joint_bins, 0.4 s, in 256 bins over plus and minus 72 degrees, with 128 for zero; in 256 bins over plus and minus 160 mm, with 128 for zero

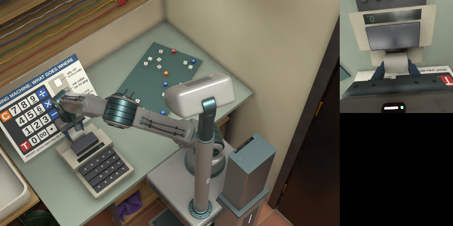R joints -62 46 -39 92 33 55 10, 516 323 97, 0 0 -100, -1 100 0, 57. Torso joints 540. Base. Camera -530 623 1674, 45 -35 -82, -65 -76 -3

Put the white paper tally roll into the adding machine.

128 131 128 129 131 125 126 107 129 128 128 128
